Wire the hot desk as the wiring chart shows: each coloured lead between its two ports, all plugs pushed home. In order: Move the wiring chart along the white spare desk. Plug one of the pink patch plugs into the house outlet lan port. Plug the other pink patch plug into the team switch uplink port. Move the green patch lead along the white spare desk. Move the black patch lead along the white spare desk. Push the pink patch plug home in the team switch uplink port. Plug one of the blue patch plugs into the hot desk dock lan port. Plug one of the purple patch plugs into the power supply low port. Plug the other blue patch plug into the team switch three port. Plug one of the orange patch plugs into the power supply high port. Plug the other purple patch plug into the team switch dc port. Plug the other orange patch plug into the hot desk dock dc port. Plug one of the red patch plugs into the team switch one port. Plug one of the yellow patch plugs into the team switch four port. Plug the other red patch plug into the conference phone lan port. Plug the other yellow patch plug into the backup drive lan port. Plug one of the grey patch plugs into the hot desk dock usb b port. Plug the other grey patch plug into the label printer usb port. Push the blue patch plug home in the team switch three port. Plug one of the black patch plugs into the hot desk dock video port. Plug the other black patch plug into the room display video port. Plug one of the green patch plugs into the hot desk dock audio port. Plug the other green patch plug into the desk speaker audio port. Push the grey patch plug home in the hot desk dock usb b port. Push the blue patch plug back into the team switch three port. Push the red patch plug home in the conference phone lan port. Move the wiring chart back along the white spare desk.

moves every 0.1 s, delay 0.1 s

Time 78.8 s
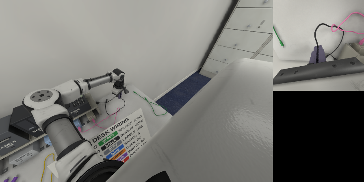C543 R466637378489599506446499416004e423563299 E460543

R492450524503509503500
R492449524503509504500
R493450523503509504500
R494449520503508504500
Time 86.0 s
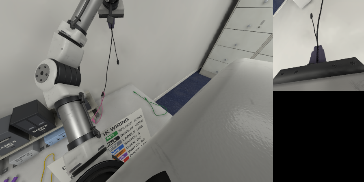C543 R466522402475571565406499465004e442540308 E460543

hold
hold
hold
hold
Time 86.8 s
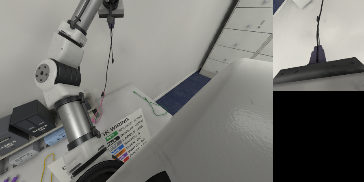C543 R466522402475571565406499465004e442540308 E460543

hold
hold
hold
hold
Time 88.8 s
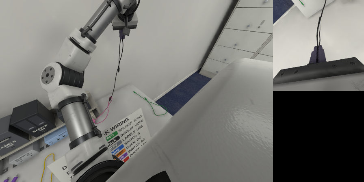C543 R482535391474577559408500460004e442543310 E460543

R535528477494496498500e505492499
R533531478493494497500e507494501
R528534480493491496500e507493501
R522538482492488495500e507499504
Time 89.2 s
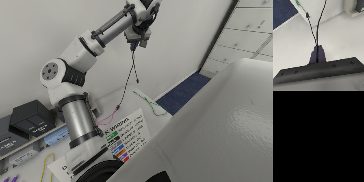C543 R498549381472583548412499452004e445541310 E460543

R516539485492485495500e507500504
R512541487492483494500e506501504
R509541489493481494500e505507507
R506542491493481493500e502512508
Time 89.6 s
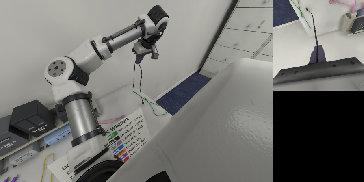C543 R503564376469589534424499435004e447540311 E460543

R502543494493481492500e499508504
R496543498493482492500e495511502
R492542500494482492500e492518503
R490543503495483492500e489516500
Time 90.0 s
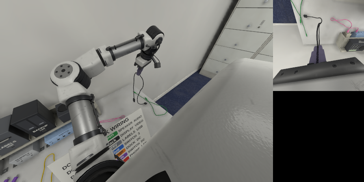C543 R503582374472594517445499417004e447545314 E460543

R488543505496484492500e488512498
R486543509497487493500e487517498
R484543513498491493500e487524500
R481543517498495495500e489527501
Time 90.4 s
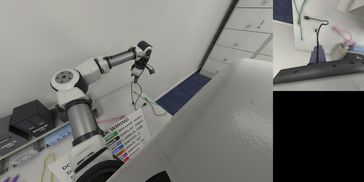C543 R498601376480598507464499407004e442552314 E460543

R479543519499498496500e490527501
R480542520499500497500e493524501
R479541521499500497500
R479542521499500497500
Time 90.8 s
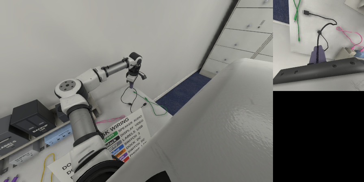C543 R490619384485599503467498406004e438563314 E460543

R479542522500500497500
R479540523500500497500
R478540523
R478540524500500499500
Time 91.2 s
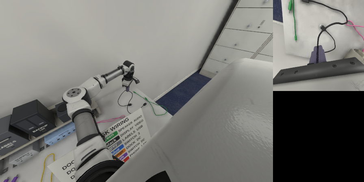C543 R479638395490600502467498406004e438577316 E460543

R478539524500501499500
R478539524500501499500
R479539524500500499500
R482538522
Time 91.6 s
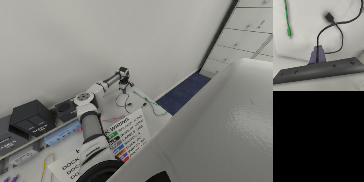C543 R470655405492600500466498406004e444587319 E460543

R485536518501500499500e518515508
R490529512e514512506
R494520508
R498510504
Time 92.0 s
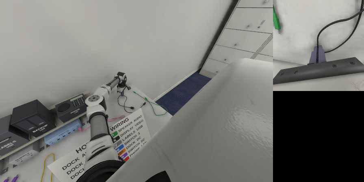C543 R466667410494600501466499406004e450592322 E460543

hold
hold
R500500500500500500513
hold
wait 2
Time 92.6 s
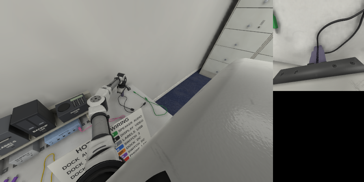C543 R465669410493600501466499406004e452594322 E460543

hold
hold
hold
hold
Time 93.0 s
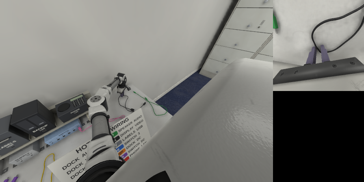C543 R465669410493600501466499406017e452594322 E460543

R500487500
R500472498
R498458490500502501500
R496453479500504501513e467473484
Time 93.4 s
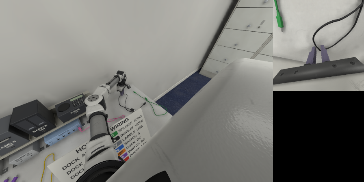C543 R465661410493600501466499406017e450591322 E460543

R492459465501506502500
R488472452501508502500
R486486444500509502500
R486495441500508502500
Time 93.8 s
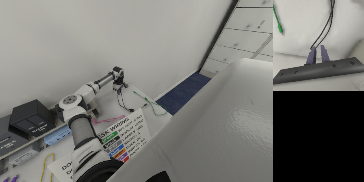C543 R461646394490599504457500410017e432582311 E460543

R487499440500508502500e460493455
R486500440500508502500e464491453
R484501440500508502500e468494451
R481501441501509502500e470497447
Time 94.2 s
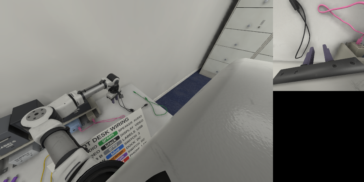C543 R456645369487599507447499415030e415579292 E460543

R473501445501509502500e474496443
R465501450501508502500e477494439
R458501456501508502500e482496438
R454500460501508502500e487493437
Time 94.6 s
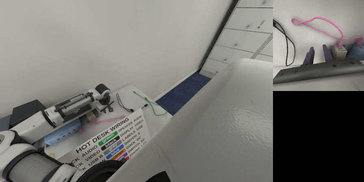C543 R444646347486598512437500423030e404578268 E460543

R452502461501508502500e492495437
R453501462501508502500e497496439
R457503466501507502500e500499444
R464507471501506501500e503503453
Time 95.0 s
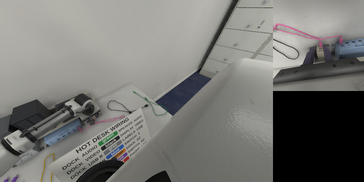C543 R424645331485598515428500431030e400575241 E460543

R474511480501505501500e504503469
R484513487
R492508494
hold
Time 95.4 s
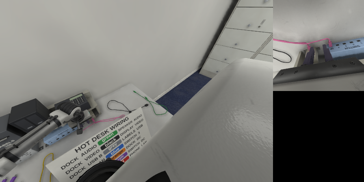C543 R414648323485597518424500435030e402575225 E460543

R500501500500500500500
hold
R499499500500500500495
R491493499
R481489498
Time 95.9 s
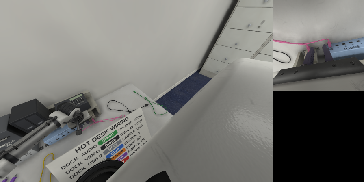C543 R413647322485597518424500435030e402575225 E460543

R471499498
R467513498
R474520498
R485518499e500507499
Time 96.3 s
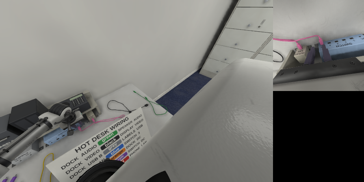C543 R402650322485597517424500435025e403576223 E460543

R494511499
hold
hold
hold
R500511502
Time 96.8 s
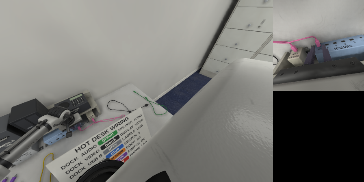C543 R400653321485597518424500435025e403578222 E460543

R499522503
R499523503
R499517501
R500509500
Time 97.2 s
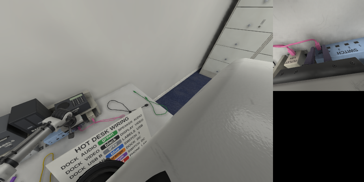C543 R399660322485597517424500435025e402582224 E460543

hold
hold
R500500500500500500475
hold
hold
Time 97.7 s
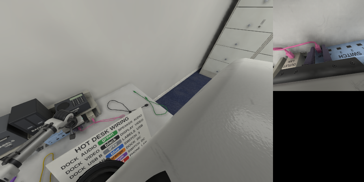C543 R399662322485597518424500435025e402584224 E460543

hold
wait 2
R500500501
R499500503
R497500505
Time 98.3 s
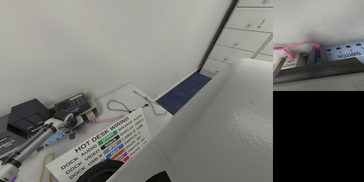C543 R399662322485597517424500435013e402584224 E460543

R495500507
R495500508e499499506
R495500508e499498505
R495500508e499499506
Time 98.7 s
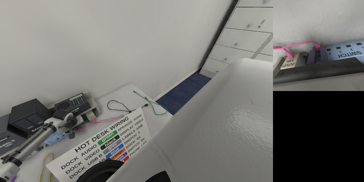C543 R398662323485597517424500435013e402584225 E460543

Re499499505
R497500505
R499500503
R501500501
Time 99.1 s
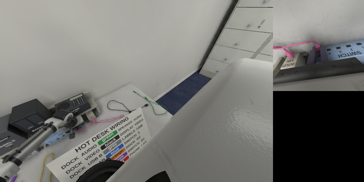C543 R398663323485597517424500435013e402583225 E460543

R502500500
hold
hold
R501500501500500500512
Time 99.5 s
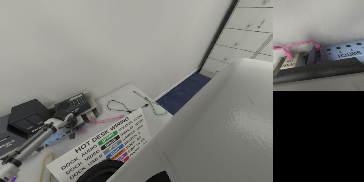C543 R399663323484597518424500435013e402583224 E460543

R500501501
hold
hold
hold
hold
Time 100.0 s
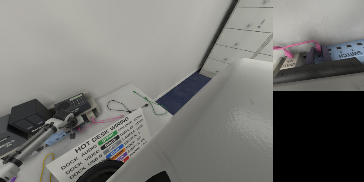C543 R399663323484597518424500435025e402584225 E460543

hold
hold
R501489498
R502477496
R501465489499500499500
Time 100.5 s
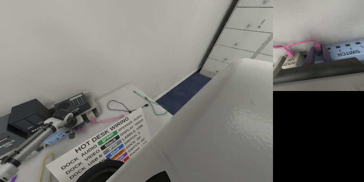C543 R399658322484597518424500435025e402581223 E460543

R498460481498500498505e505475482
R492466469497500498500e508476473
R489477460497500497500e512482465
R487489459497500496500e513490465
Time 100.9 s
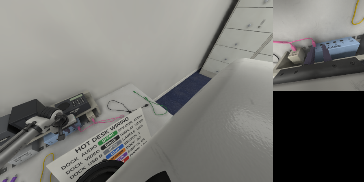C543 R397645312487598515424499435025e404574216 E460543

R487495464496500497500
R489499472497500498500
R493501480498500498500
R496501490
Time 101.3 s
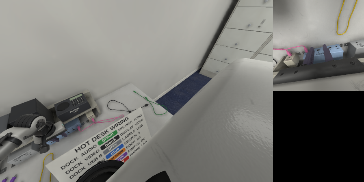C543 R392643298491599511424500435030e409570204 E460543

R499500497
hold
hold
hold
B499503500
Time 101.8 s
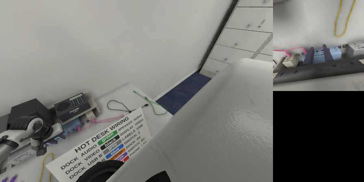C543 R392643297492599510424500435030e410571202 E460543

B496508500
B493514500
B490520500
B488525499
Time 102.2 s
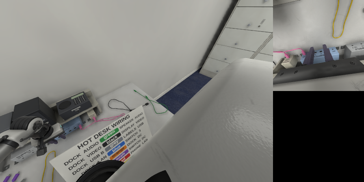C543 R392643297492599510424500435030e411571203 E460543

B485529499
B483533500
B482537500
B481540499
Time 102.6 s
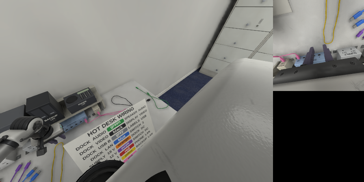C543 R392643297491599510424500435030e411571204 E460543

B479541499
B478542500
B478543500
B479543499
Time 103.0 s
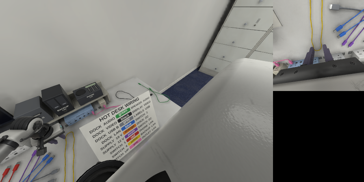C543 R392643297491599510424500435030e411571205 E460543

B479542499
B480541499
B481538500
B483534500
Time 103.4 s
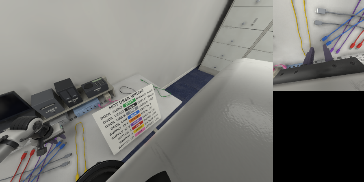C543 R392643297492599510424500435030e410571202 E460543

B485530500
B487526499
B489521499
B492516500
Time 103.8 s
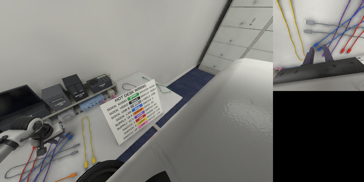C543 R392643297492599510424500435030e410571202 E460543

B495510500
hold
hold
hold
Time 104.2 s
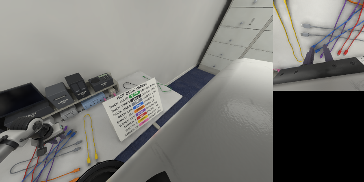C543 R392643297492599510424500435030e410571202 E460543

hold
hold
R496489493499500499500
R491477485498500498500
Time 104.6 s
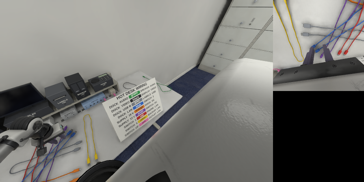C543 R392643297492599510424500435030e410571202 E460543

R485465475497500498500
R481459468496500497500e513478483
R478465463496500497500e514480483
R478476463497500497500e513489483
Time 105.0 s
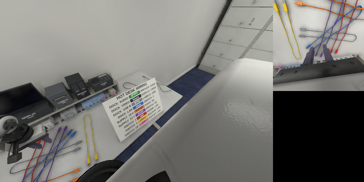C543 R385628285495600506424500435030e414564197 E460543

R482488469497500498500e510495486
R486495477498500498500e506497492
R493499488e503499496
hold
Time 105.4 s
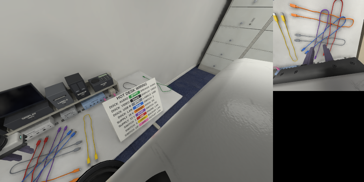C543 R378623274499600503424501435030e419561191 E460543

R500500500
hold
E502500
E518500
E547500
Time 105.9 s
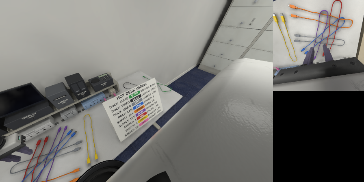C543 R379623274499600502424501435030e419561191 E460543

E581500
E608500
E619500
E610500
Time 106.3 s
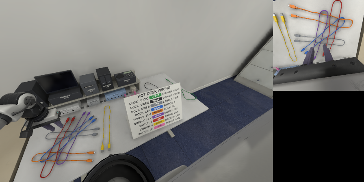C543 R406623318500600503405501470030e410561226 E483543

E584500
hold
hold
hold
